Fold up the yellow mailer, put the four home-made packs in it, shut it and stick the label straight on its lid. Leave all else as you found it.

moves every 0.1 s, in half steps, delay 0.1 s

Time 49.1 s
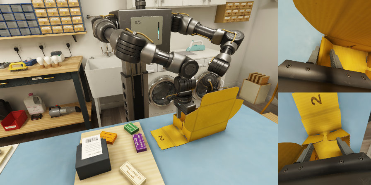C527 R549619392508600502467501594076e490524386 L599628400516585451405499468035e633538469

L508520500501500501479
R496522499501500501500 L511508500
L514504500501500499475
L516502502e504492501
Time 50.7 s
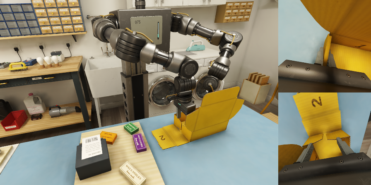C527 R549619392508600502467501594076e490524387 L603632402518585451406501466010e633538470

L496524496
L496506496
L496502496
hold
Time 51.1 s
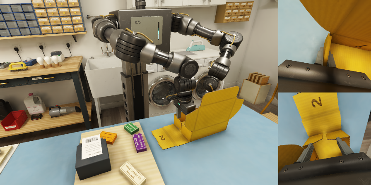C527 R549619392507600502467500595075e490524386 L603632402518585451406501467009e633538470

R497520500 L496502496
hold
hold
R493506504500500500507 L496494496501502501521
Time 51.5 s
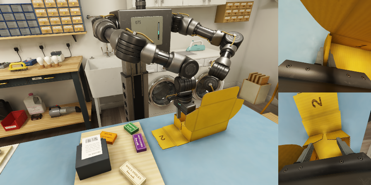C527 R549619392507600502468500595075e490524386 L603632401517585451406500467009e633538470

R484490507501500501485 L494486497
R456476498500500503500 L499470499
R428466487 L499454504
R404484477499500501500 L491432523
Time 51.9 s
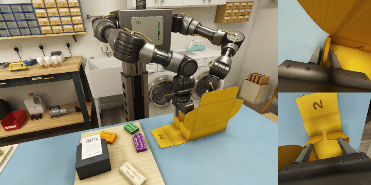C527 R543616391506600502468500595073e482521382 L603627401517586451405500468030e635534471

R397508469e411494470 L481424541500494503530
R396526465e408500475 L481440535506472514500
R406530464499496501500 L481466518513450524500
R428536458496488501500 L482486507518432533500e469484457
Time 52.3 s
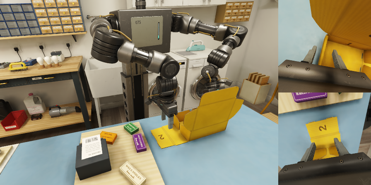C527 R522618385505600501467501595060e463521377 L600614408517588455410494456060e636528469

R457538450491482503500 L479494501519422537500e469488460
R481540446487476504500 L477498500518418538500
R493538448486472506500 L477498500518418538500e478492474
R499522467490482504500 L476498498519418540500e485488481
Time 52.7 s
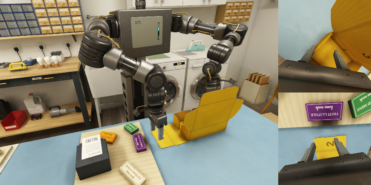C527 R514626374503600495454506589060e461524377 L595612408511596475451483415060e630526462

R499508487 L473496496518420538500e490488487
L472498497517422537500e497498497
L473504496515428535500e500510503
R501500501 L477526497511446528500
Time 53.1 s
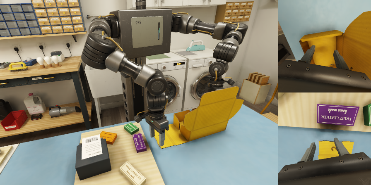C527 R513628371503600492449508586060e462524377 L589612407494599489510489401060e629525461

L480552494508466520500
L482574496503486511500
L483584494499496507500
L489580497
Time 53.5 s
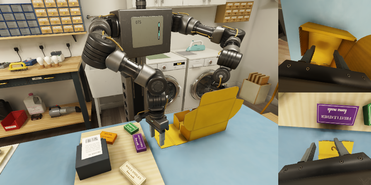C527 R514628371502600492449508586060e462524377 L585624406482598491532497405060e626536461

L493566499499500501500
L496548499
L499536501
L499526501
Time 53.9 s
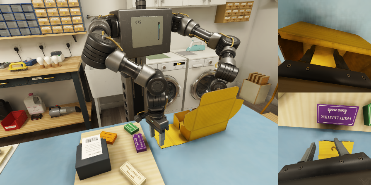C527 R514628371502600492449508586060e462524377 L584635406481598491532497405060e623542461

hold
hold
hold
hold
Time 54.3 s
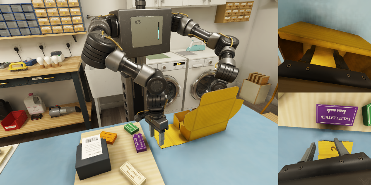C527 R514628371503600492449508586060e462524377 L584635406481598492532498405060e622542460

R500526503
R499548504
R501544504
R508524500
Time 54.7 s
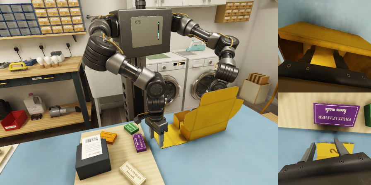C527 R513634373502600492449508586060e463529378 L584635406481598492532499405060e622542460

R516510502
R518504504
R514500503
R508496500
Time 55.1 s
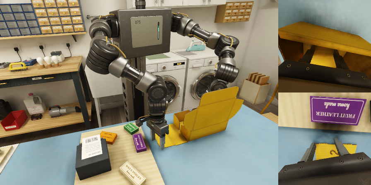C527 R515635373502600492449508586060e465530379 L584635406481598492532498405060e622542460

R508488500
R504484504503504497500
R483492525510524499500
R461506546516542502460
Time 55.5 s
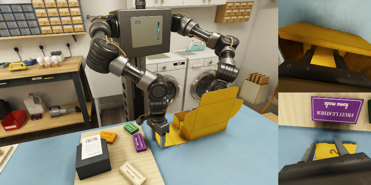C527 R514633374502600493451507587060e463529378 L584635406481598492532499405060e622542460

R466518536514532503460
R489522514507514501460
R511516503501502501469
R520506503500500500500
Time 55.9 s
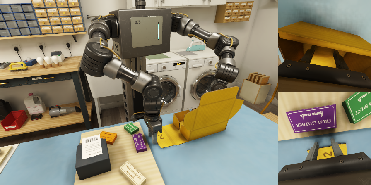C527 R509636380500600500468500595026e460533378 L584635406481598492532499405060e622542460

R516500502501500496500
R511498500503500492500
R511490500504500487500
R511482500504500484500e468488493
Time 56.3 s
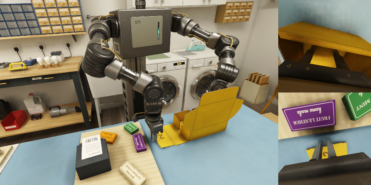C527 R511636381503600501468500595017e457533378 L584635406481598492532499405060e622542460

R514478500507500479500e453486493
R518476502509498475500
R525474503509498475500
R531474506507500476500
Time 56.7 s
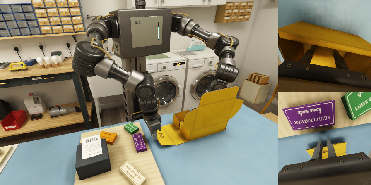C527 R512631381517598506468500595017e447530377 L584635406481598492532499405060e622542460

R540474509509500475500
R541478510509500475500
R528486506506498483500
hold
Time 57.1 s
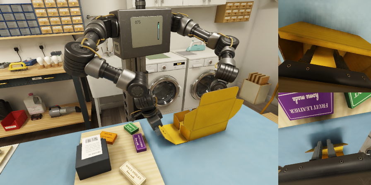C527 R518626383532594511468500595017e441531377 L584635406481598492532499405060e622542460

hold
R504502499501500499500
R501502499
hold
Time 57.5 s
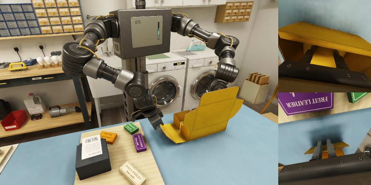C527 R519625383534593512468500595017e441531377 L584635406481598492532499405060e622542460

hold
R504502499
R511504506504500490506
R525506517510500470500
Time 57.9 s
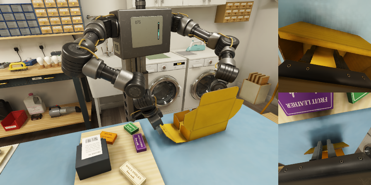C527 R519625384535593512468500595017e440532377 L584635406481598492532499405060e622542460

R530522521510500465500
R530546516507500476500
R532548513
R541530516
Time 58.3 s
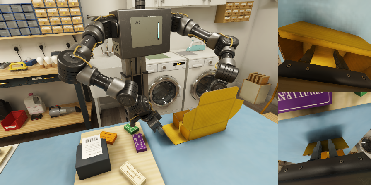C527 R523630387552584517468501595023e435542381 L584635406482598492532498405060e622542460

R537496506493500499518e521498496
R525472500480500494500e500486494
R527458499465498490519e493486496
R533454496448496490500e497492497
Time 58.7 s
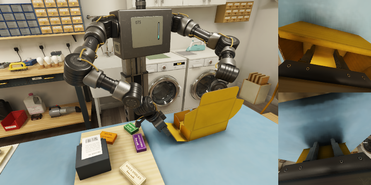C527 R529629389554584509468510594047e437541380 L584635406481598493532499405060e622542460

R544454496432484497500e530488493
R550460499425466512500
R555466499423452528497
R554480500429446542500
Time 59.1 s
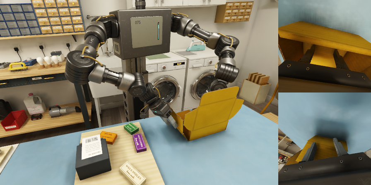C527 R538620389554581478453551572056e450536378 L584635406482598492532499405060e622542460

R552492499437444550495
R547502496444442555500e660452525
R540512492453442558496e647458538
R534524489461442560500e631472548
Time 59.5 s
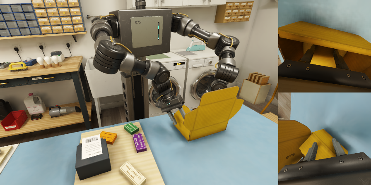C527 R548618389539583460416549521044e480527383 L584635406481598492532499405060e622542460

R526536486465440565491e617484553
R513544479471440565500
R504548482478454552500e562522543
R500548489488478528500e525540526
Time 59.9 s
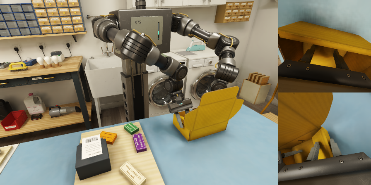C527 R552624387520586452404508474035e500527393 L584635406481598492532498405060e622542460

R499542493498494510500e504538513
R497524494
R494512494500500500479
R490506496
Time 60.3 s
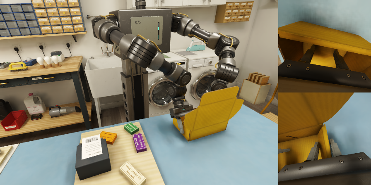C527 R552631386517586451405500468035e500531394 L584635406481598492532499405060e622542460

R487504493500500500476
R483504491
R489506491500500503491
R493506493501500504493
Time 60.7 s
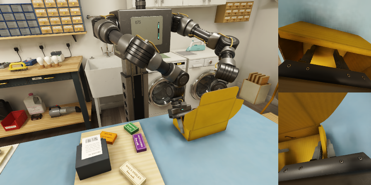C527 R550630386518585451405502468011e498531393 L584635406481598492532499405060e622542460

R494506494500500503495
R494506494501500501495
hold
hold
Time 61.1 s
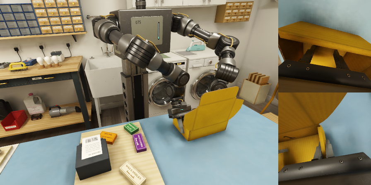C527 R550630385516585451405500468009e498531393 L584635406481598492532499405060e622542460

R497518494
R500530494
R500540494
R499550496
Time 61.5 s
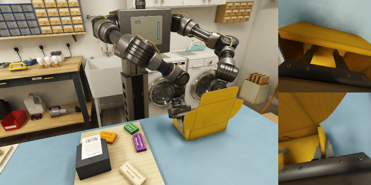C527 R550631385517585451405500469010e498532394 L584635406482598491532497405059e622542460

R499548496
R499540496501498501490
R500520494
R500502494
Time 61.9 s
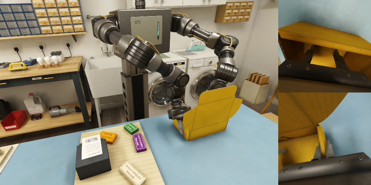C527 R550632386516586451405500469009e498533394 L584635406482598491532498405060e622542460

R500498494
hold
hold
hold
